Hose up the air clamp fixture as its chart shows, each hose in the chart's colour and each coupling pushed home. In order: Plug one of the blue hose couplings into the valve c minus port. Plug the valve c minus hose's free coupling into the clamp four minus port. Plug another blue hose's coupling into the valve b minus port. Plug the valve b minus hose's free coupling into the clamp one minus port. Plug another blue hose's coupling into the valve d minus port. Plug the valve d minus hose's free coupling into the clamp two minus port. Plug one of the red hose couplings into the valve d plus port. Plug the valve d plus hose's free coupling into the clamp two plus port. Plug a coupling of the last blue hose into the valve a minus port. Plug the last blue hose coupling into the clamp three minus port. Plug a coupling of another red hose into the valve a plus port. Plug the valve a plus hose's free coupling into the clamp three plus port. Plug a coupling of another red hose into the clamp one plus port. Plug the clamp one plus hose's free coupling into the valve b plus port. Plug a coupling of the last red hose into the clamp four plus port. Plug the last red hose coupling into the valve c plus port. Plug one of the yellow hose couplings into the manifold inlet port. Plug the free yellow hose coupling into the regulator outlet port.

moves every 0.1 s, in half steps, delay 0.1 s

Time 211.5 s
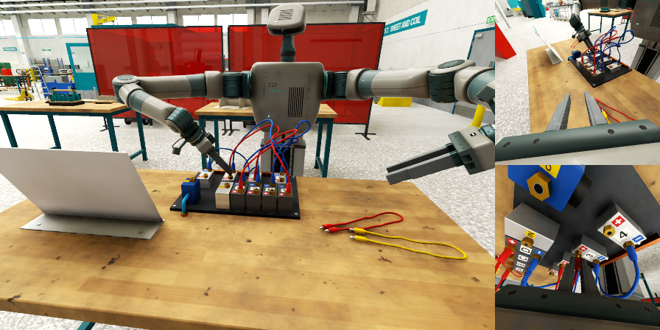C521 R483596484558578523463500593014e381522521 L580557386426555540546498589035e643510443

R504522501
R504526501
R504528501
hold
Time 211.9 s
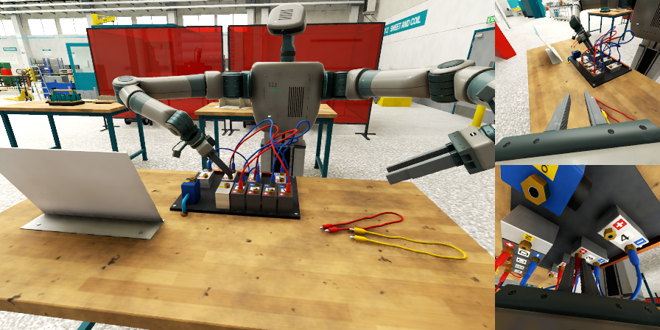C521 R483598484559577524463500593014e381523521 L580557386426555540546498589035e643510443

hold
hold
R503510500
R501500501497502503510
R501498501497502503509
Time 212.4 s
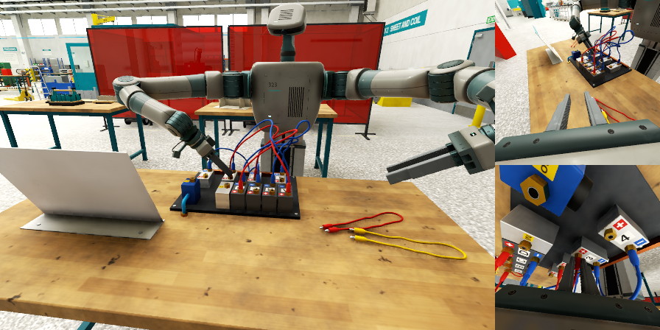C521 R484598484560577524463500593014e381523521 L580557386426555540546498589035e642510443

hold
hold
R500494503
R492484497
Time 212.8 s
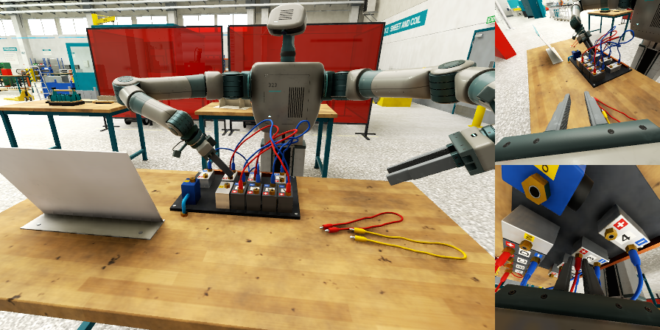C521 R484598484559578523464500593023e381523522 L580557386426555540546498589035e643510443

R479468493
R463446486
R451428481
R444414480
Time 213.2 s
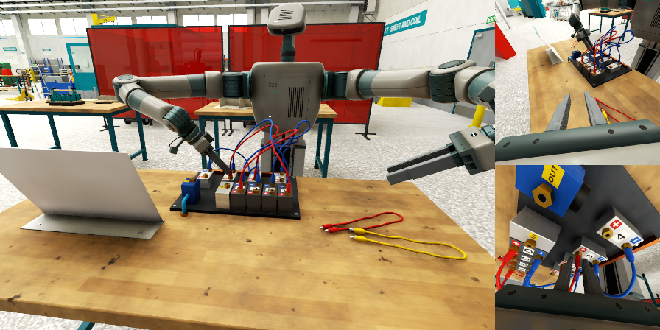C521 R480593483559578522464501593023e380522524 L580557386426555540546498589035e643510443

R439408478500498500512
R445400481
R456394484e497470514
R470388490e500466506
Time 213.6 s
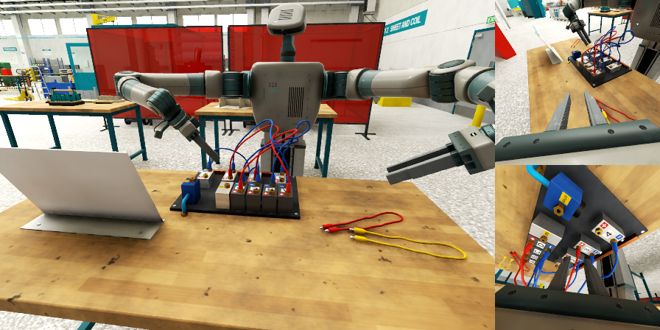C521 R470578479559578522464501593035e378518531 L580557386426555540546498589035e643510443

R484386496e503464497
R494400500
R500422503
R503452503
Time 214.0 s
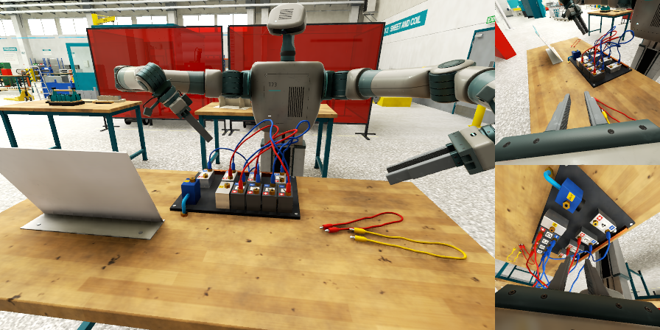C521 R466559477559578522463501593035e378512532 L580557386426555540546498589035e643510443

hold
hold
hold
hold
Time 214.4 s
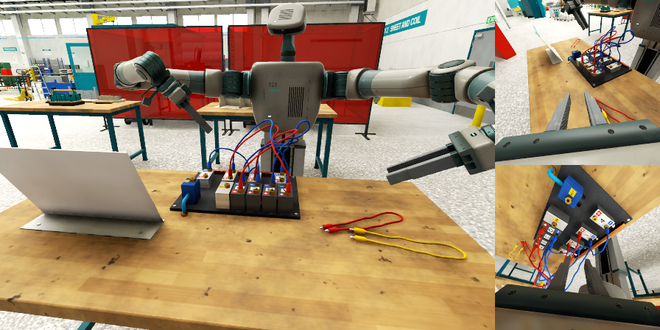C521 R466553477559578523463501593035e378510532 L580557386426555540546498589035e643510443

B498497500
B492487500
B484473499
B477462499
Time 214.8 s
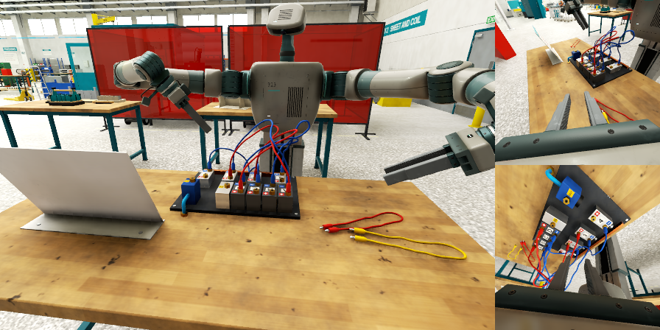C521 R464553479558578523463500593035e376510534 L578558388426554540546498589035e641510445

B473455499
B472452498
B474455498
B478464499
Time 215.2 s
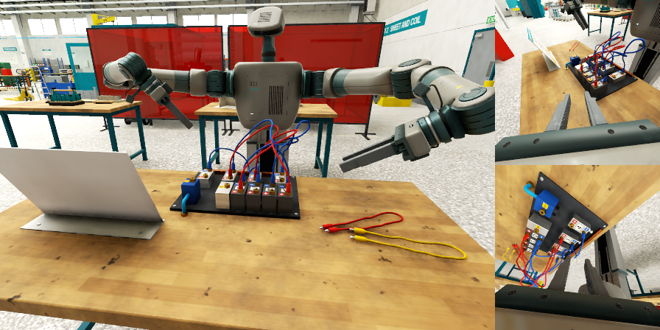C521 R444553495559578522464501593035e359510548 L557557403427555540547498588035e624510458

B485476500
R511496497501500501500 B493489500
hold
hold
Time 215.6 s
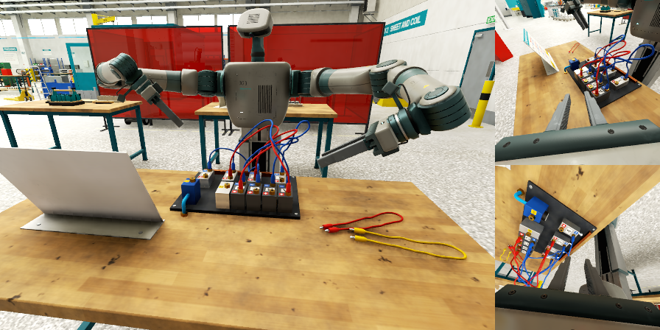C521 R436553501559577522464501593035e349510555 L549557409427555540547498588035e612510465

hold
hold
hold
hold
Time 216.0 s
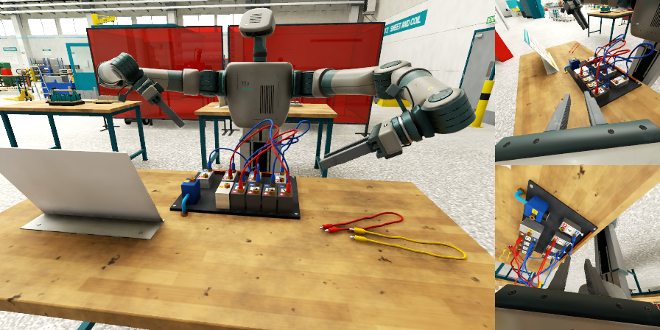C521 R436553500559578523464500593035e349510555 L550557408427555540547498588035e613510465

hold
hold
hold
hold
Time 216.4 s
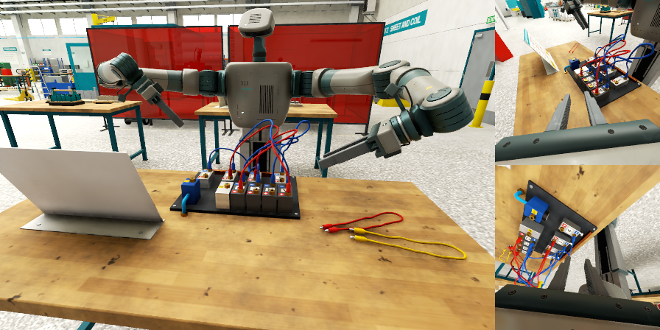C521 R436553500559578523464500593035e349510555 L550557408427555540547498588035e613510465

hold
L503504506487504504500
L506514506474510508500
L510526510456518515500
L511536511440524519500
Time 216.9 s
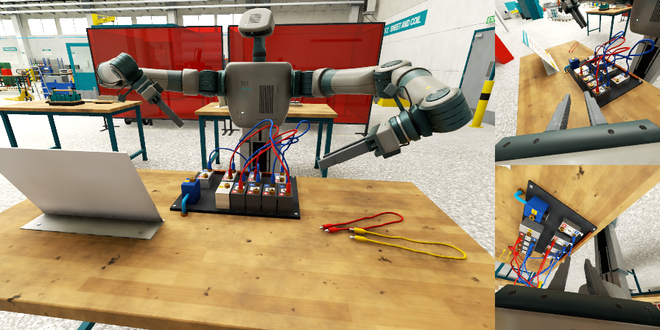C521 R436553501559578523464500593035e349510555 L550558409426556539549504587035e615510466

L515542513431530521500
L515544513425532521500
L515544513423534519500
L514546514422536518500
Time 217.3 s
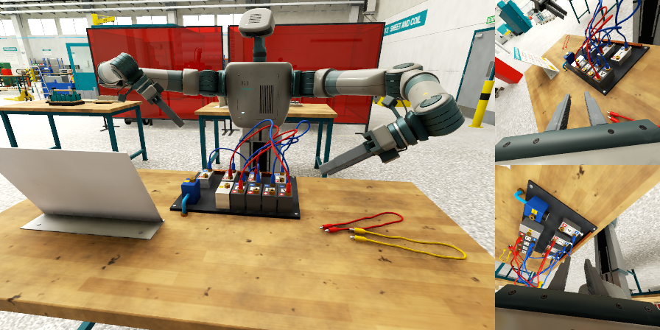C521 R436553501559578523464500593035e349510555 L552565410425560529559541569035e626512472

L514544514421536513500e558524539
L514546514421536511500e553524537
L514542514421536508500
L514544517422538506500
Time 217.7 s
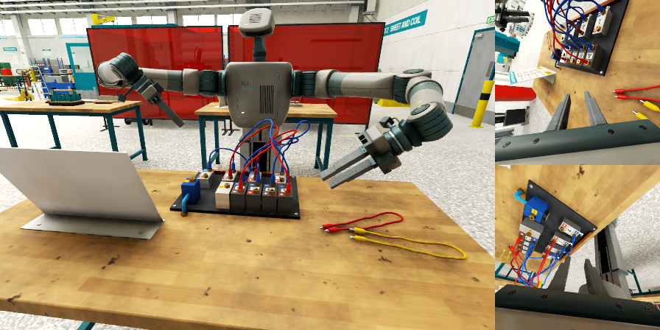C521 R436553500559578523464500593035e349510555 L554574412424563516565570528035e638516479

L514544517422540504500
L514544517422540501500
L514544517422540498500
L514544517422540495500
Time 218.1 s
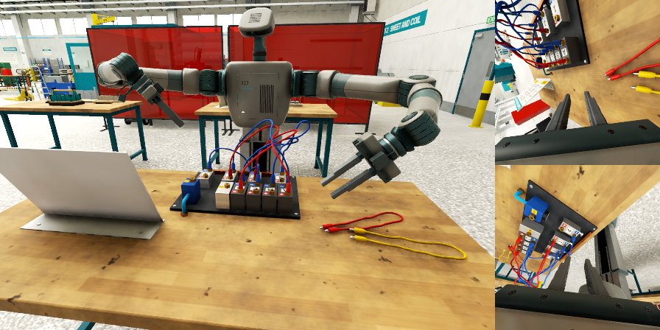C521 R436553501559578523464500593035e349510555 L556582415425566503564574478035e646522487

L513546518422540492500
L514544517422540489500
L514544520425540487500e532524541
L514542520427540485500e528518537
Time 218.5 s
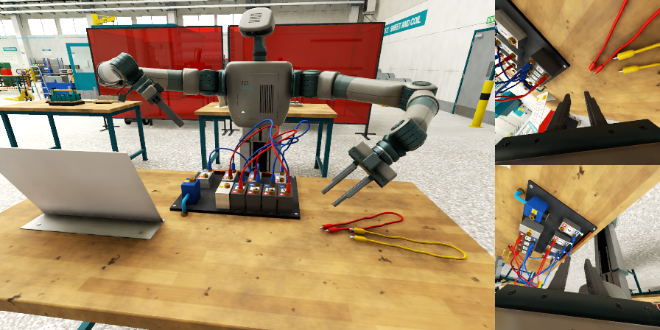C521 R436553501559578523464500593035e349510555 L559590417427567490555550434035e653527495

L511542517434536484500
L508540514441532485500
L504538510458524488500
L503534506472514491500
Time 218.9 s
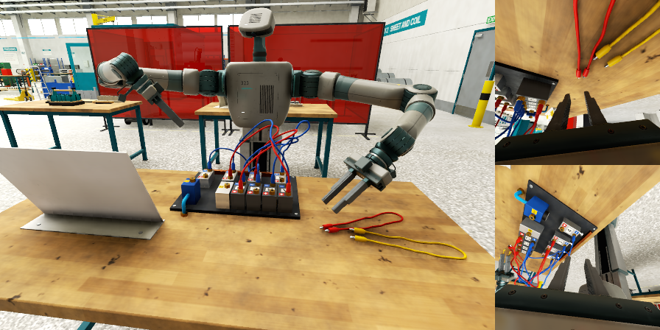C521 R436553501559578523464500593035e349510555 L561598420429567478540513409035e658530501

L500528503
L500522503
hold
L501504501
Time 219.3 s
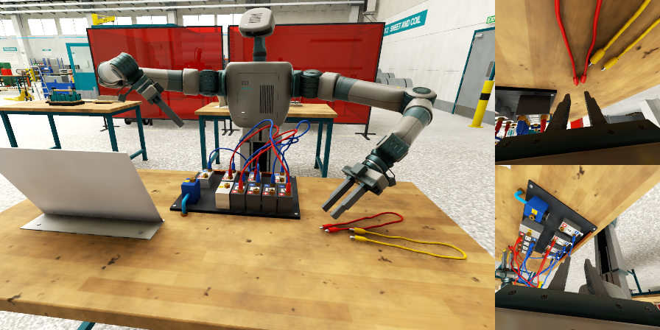C521 R436553500559578523464500593035e349510555 L561603421430567474535500406035e658533502

hold
L501498501500502500500
hold
hold
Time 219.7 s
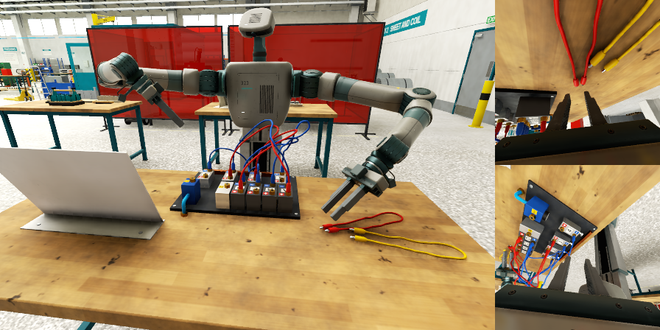C521 R436553501559578523464500593035e349510555 L561604420430567475534500406035e658533502

hold
L514510509500500500489
L527522513500502500500
L538534516
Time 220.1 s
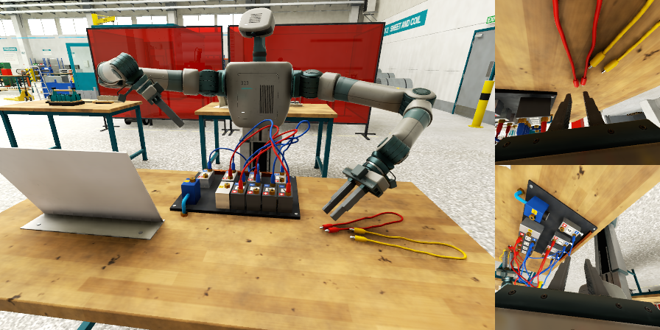C521 R436553500559578523464500593035e349510555 L562605421430567475534500406023e658533502

L537538514
L527538510500502500500
L514534506
L499522501
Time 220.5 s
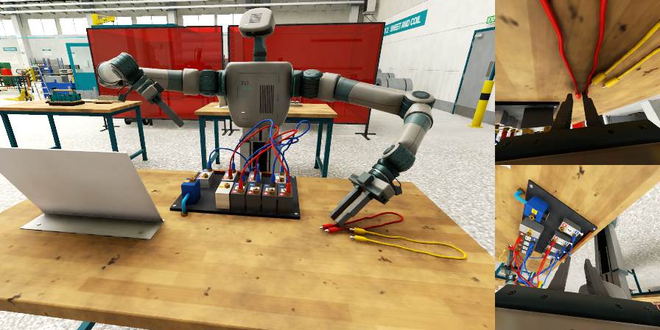C521 R436553501559578523464500593035e349510555 L568611423430567476533500405024e660536505

L490510499
L482502496
L477500494
L473500493
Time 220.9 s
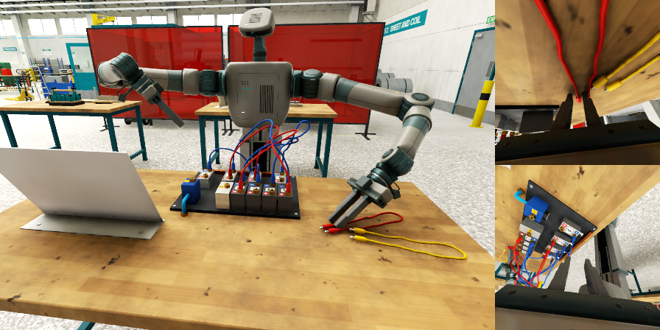C521 R436553501559578523464500593035e349510555 L566614422430567476532500405024e659538504

L473498493
L476498493
L480498494
L487498498
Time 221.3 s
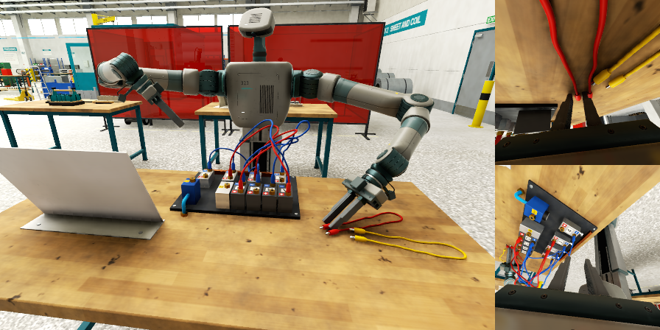C521 R436553500559578523464500593035e349510555 L562614421430567476532500405024e657539501

hold
L499498501
hold
hold
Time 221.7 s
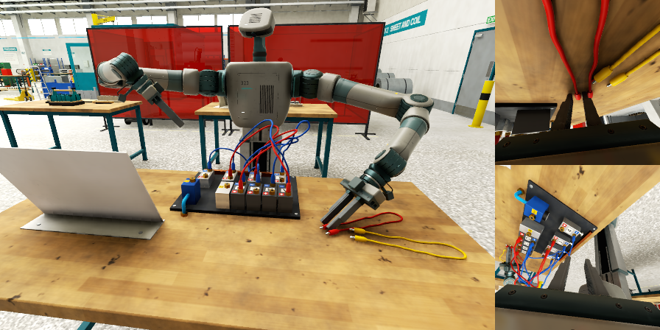C521 R436553501559578523464500593035e349510555 L560614420430567476532500405024e656539500

L501498501
L504498501500500500477
hold
hold
hold
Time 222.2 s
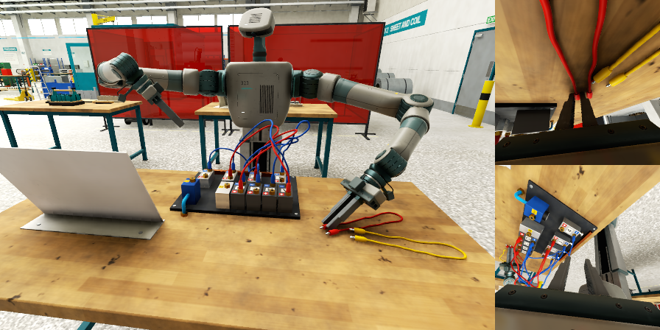C521 R436553501559578523464500593035e349510555 L561614420430567476532500405014e656539500

hold
hold
L500484503500498500500
L500468503503496500500e503478497
L503444503511490503500e506464497
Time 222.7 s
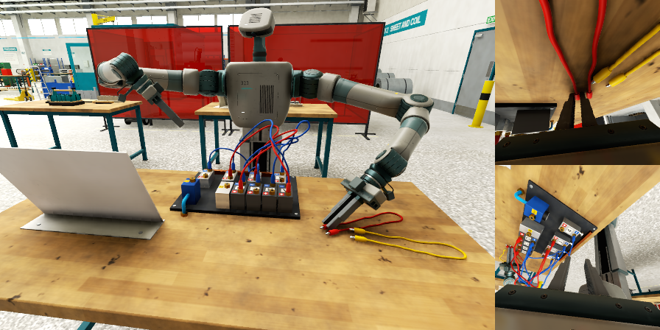C521 R436553500559578523464500593035e349510555 L561614420430567476533500405013e656538500

L506424506523484506500
L508410511537474509500
L514402517548464512500
L518396521558458513500
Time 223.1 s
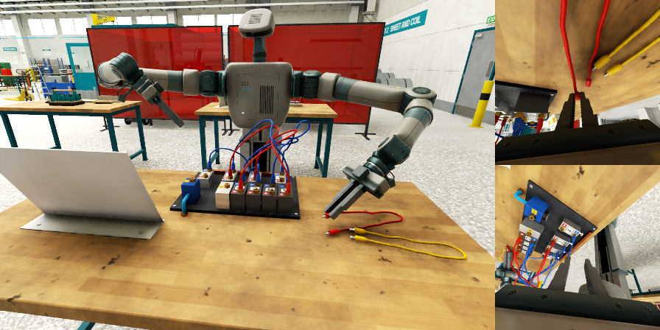C521 R436553500559578523464500593035e349510555 L562602421430568477541512410013e658531501

L521394524561454513500
L521394524562452512500
L521394527562452512500
L521394527564452510500e508450514
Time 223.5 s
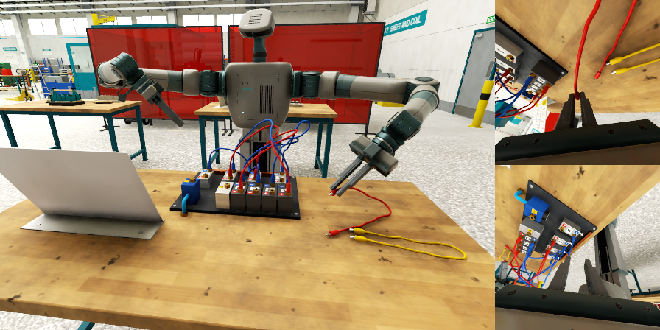C521 R436553501559578523464500593035e349510555 L565585424430570482560544433013e661522504

L521394527562452509500e506448511
L521394527564452508500
L522396528562450506500
L524398530564450505500
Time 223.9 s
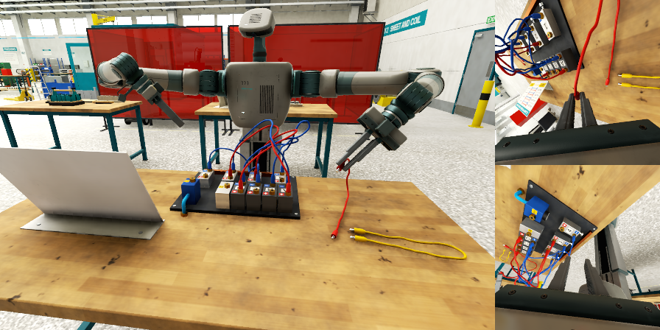C521 R436553500559578523464500593035e349510555 L569567429431571488571565474013e663514507

L527400536562450503500
L535408544562450503500
L542416554561450502500
L550426565562450501500
